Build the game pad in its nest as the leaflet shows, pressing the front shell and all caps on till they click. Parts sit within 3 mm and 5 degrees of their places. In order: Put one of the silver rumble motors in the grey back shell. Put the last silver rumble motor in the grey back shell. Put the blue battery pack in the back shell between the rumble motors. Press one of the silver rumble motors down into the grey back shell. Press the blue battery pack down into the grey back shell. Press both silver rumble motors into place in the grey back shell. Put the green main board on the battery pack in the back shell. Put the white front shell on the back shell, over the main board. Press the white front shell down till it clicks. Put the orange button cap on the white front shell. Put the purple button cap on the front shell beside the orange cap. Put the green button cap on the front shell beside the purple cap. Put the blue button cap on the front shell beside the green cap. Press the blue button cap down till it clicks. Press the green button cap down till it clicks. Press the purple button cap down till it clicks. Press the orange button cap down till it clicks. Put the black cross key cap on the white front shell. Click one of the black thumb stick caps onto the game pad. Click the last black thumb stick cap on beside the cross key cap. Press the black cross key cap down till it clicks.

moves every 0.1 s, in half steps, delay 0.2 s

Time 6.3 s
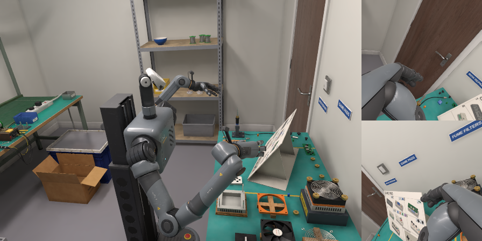C526 R560655491515541590598505482096t517487622i529606624m506607625r482607621e474702435 L542646640571544444444486418096t517513622i529394623m506393625r482393621e429683639

hold
Lm500502500
Lm500519499r501511502
Lm500544486r504542495
Li500501500m500556464r505563468
Lm500542457r504552450
Lm500519468r501525456
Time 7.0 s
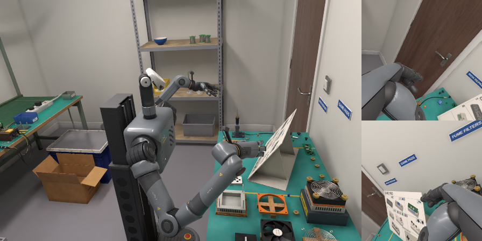C526 R560655491515541590598505482096t517487622i529606624m506607625r482607621e474702435 L542646640571544444444486418081t517513622i529394624m506437610r486436615e429683639

Lm500505486
Lm500502493r500501493
Lm500500495r500500495
R497500490497504499500 Lr500499496
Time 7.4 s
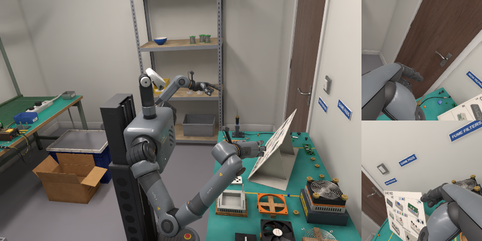C526 R560655491515541590598505482096t517487622i529606624m506607625r482607621e474702435 L542646640571544444444486418071t517513622i529395624m506456578r487460571e429683639

R492502477493508499500 Lm500500499
R486506458486514499500
R480506443480520497500
R476506431477522496500e458490469
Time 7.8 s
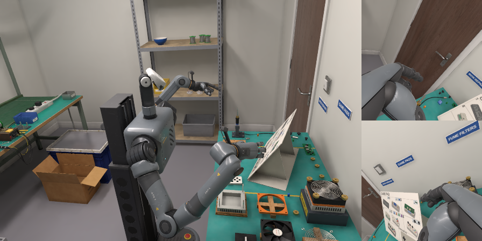C526 R559656487520546587597503476096t517487622i529606624m506607625r482607621e471701432 L542646641571544444444486418071t517513622i529395624m506456575r487460567e428683639

R476504427475524496500e457490471
R475504425473524497500e454486471
R475504425473522497500e452484471
R475502425472522495500e452486474
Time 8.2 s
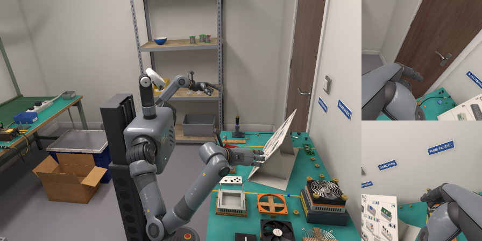C526 R554657469537562570590493458096t517487622i529606623m506607625r482607621e462699426 L542646640571544444444486418071t517513622i529395624m506456575r487460567e429683639

R476500424471522493500e452488479
R476500424471520493500e452488483
R476500427469520494500e452490488
R476500427468518492500e450494493
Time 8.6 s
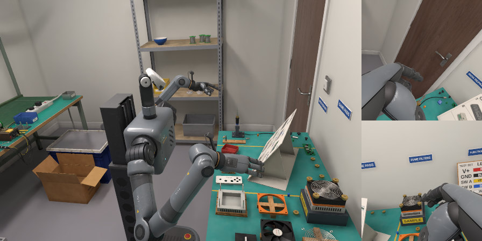C526 R548658451549572548582479447096t517487622i529606623m506607625r482607621e451696421 L542646640571544444444486418071t517513622i529395624m506456575r487460567e429683639

R477500426468518492500e451498497
R476502424468518492500e448500501
R476502424468516492500e448504506
R476502424470516491500e449508512
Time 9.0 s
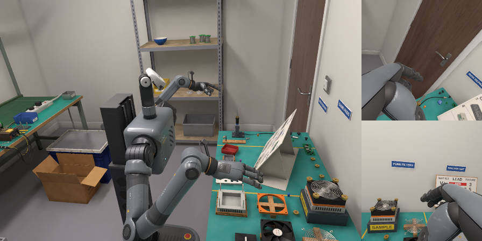C526 R544658437557577526574464444096t517487622i529606623m506607625r482607621e440695421 L542646640571544444444486418071t517513622i529395624m506456575r487460567e429683639

R475504422469516490500e449512519
R476510419469516490500e447516524
R475516418470518491500e449516528
R478530427479522495500e457520533
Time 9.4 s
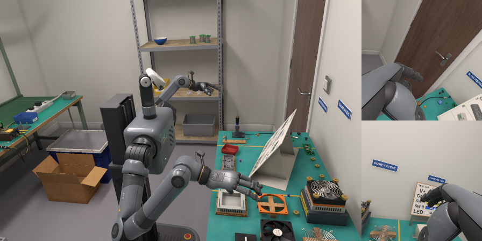C526 R538660416565576498564444447096t517487622i529606623m506607625r482607621e429698424 L542646640571544444444486418071t517513622i529395624m506456575r487460567e429683639

R483546445490524499500e467524536
R491548464495518498500
R495540478495512498500
R497524490
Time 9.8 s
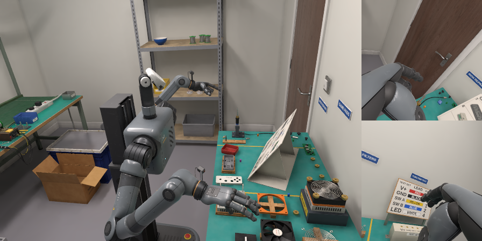C526 R535667406565574483555439443096t517487622i529606623m506607625r482607621e421702432 L542646640571544444444486418071t517513622i529395624m506456575r487460567e429683639

R498510496
hold
hold
hold
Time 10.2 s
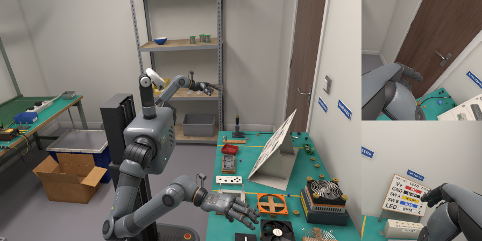C526 R534671404565574481554438443096t517487622i529606623m506607625r482607621e419703434 L542646640571544444444486418071t517513622i529395624m506456575r487460567e429683639

R500494500 L500496500
R500484500e502486499 L500484500e500484500
R500470500e501470502 L500470500e499468498
R500456500e502458499 L500458500e500458500
R500448500e505454493 L500448500e503452505
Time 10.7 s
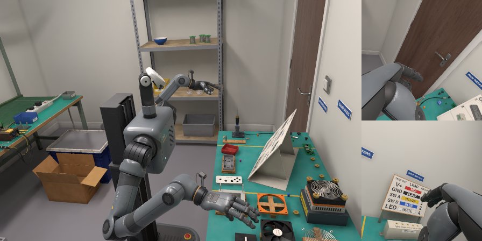C526 R535667404564574481554438443096t517487622i529606623m506607625r482607621e419700433 L542642640571544444444487418071t517513622i529395624m506456575r487460567e429679639

R500452500e504456495 L500450500e503454505
R500458500e500458500 L500458500e500460500
R500458500e500458500 L500460500e499460498
R500458500e500458500 L500458500e499458498
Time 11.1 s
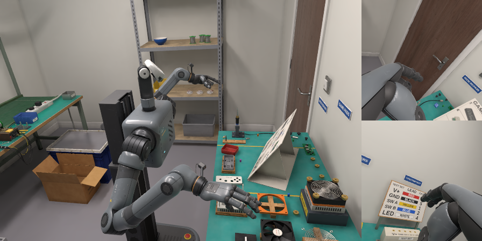C526 R535656404564574481554438443096t517487622i529606623m506607625r482607621e420691433 L542631640571544444444487418071t517513622i529395624m506456575r487460567e429670640

R500458500e500458500 L500458500e500458500
R500460500e500458500 L500460500e500460500
R500462500e500460500 L500462500e499462498
R500462500e499462503 L500462500e499462498
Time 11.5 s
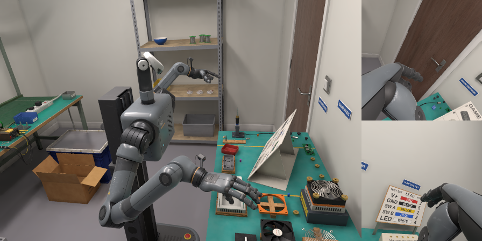C526 R535648404564574481554438443096t517487622i529606623m506607625r482607621e420682432 L542623640571544444444486418071t517513622i529395624m506456575r487460567e429661640

R500466500e498462505 L500466500e497464495
R501476502e495468507 L500476500e496472493
Re496484505
R500498500
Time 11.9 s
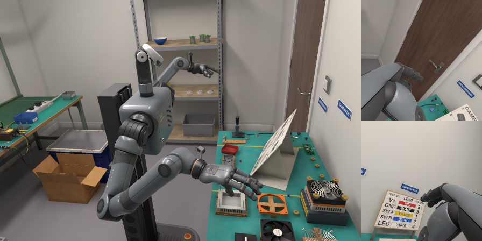C526 R535641404564574481554438443096t517487622i529606623m506607625r482607621e419674433 L542616640571544444444486418071t517513622i529395624m506456575r487460567e429653639

L500498500
hold
hold
B500500498
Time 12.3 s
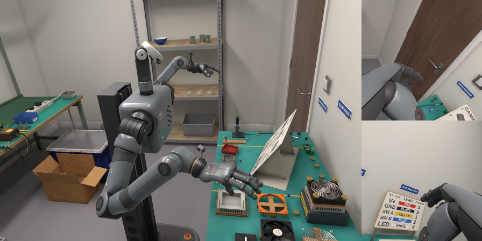C526 R535641404564574481554438443096t517487622i529606623m506607625r482607621e419674434 L542616640571544444444486418071t517513622i529395624m506456575r487460567e429653639

B500500488
B500500471
R497500499 L501500497 B500500452
R496500497 B500500440
L503498496 B500500436
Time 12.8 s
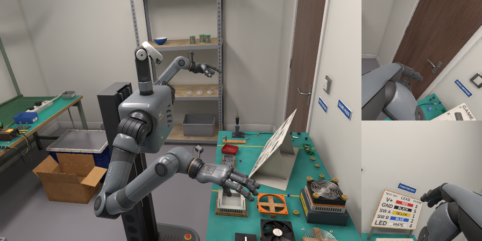C526 R528640400563574477551438440096t517487622i529606623m506607625r482607621e412673435 L547616635568544441440486421071t517513622i529395624m506456575r487460567e436653639

R498500496 B500500442
L500500500 B500500454
R501498502 B500500471
R502498504 L497500504
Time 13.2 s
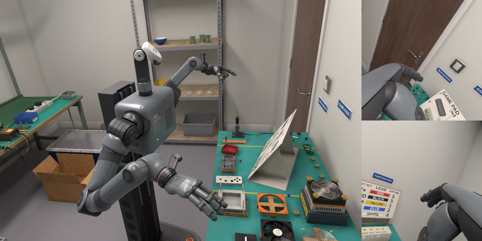C526 R501641386558574466539438432096t517487622i529606623m506607625r482607621e394673442 L563615614556544430427487433071t517513622i529395624m506456575r487460567e454653639

R504498503
hold
L501500502
hold
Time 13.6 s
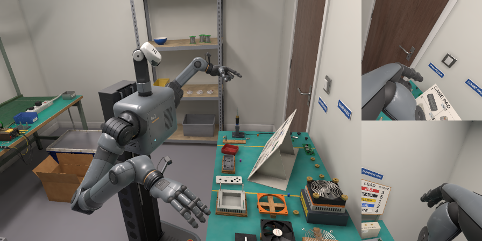C526 R496640384557574464537438431096t517487622i529606623m506607625r482607621e393673442 L565616610554544428425486436071t517513622i529395624m506456575r487460567e456653638

hold
L505508518502494504500t500499500i500503501
L512518539506486506500t500494502i499512502e507506501
L520528557508478510500t500488502i498516501e512512500
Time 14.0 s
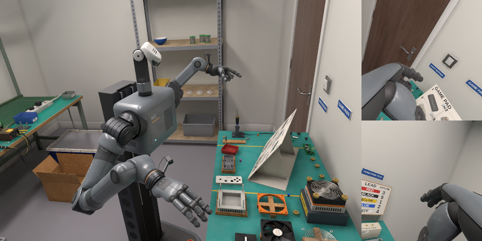C526 R497640384557574465537438431096t517487622i529606623m506607625r482607621e393673442 L566616612555545429426486434071t517513622i529396624m506456575r487460567e455652638

L526534568509472511500t500486501i499513500e507496505
L530540575509470513500t500489500i499510500e503484510
L530542575510468515500t500491499i499511500e518496508
L531544572509466516500t500489500i499512500e526496511
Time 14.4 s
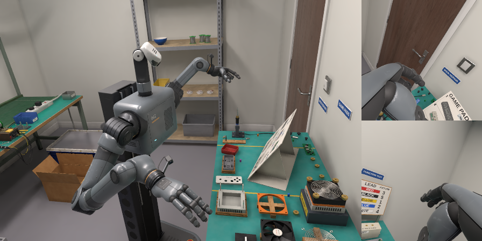C526 R497640384557574465537438431096t517487622i529606623m506607625r482607621e393673442 L572624626563553443440485421048t517498624i527412625m506456575r487460567e457652639

L534544566509466516500t500487500i499511500
L536544558509464516500t500488500i500505500
L536542549506464515500t500491500i500504500
L537544534504464516500t500493499i499511498m500500499r500500499
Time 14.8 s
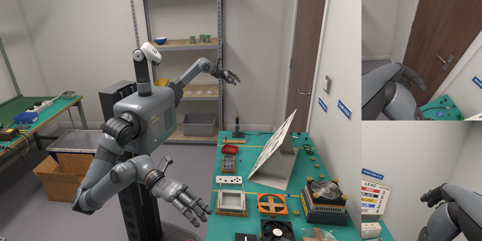C526 R497640384557574465537438431096t517487622i529606623m506607625r482607621e393673442 L578632640567562460460485409030t517487624i526425625m506456575r487460567e462649642

L540544519504466516500t500503500i500502500m500500499
L544546496502464515500t500499500m500499500
L545544470500464512500m500500501
L543540437498468508500r500500501
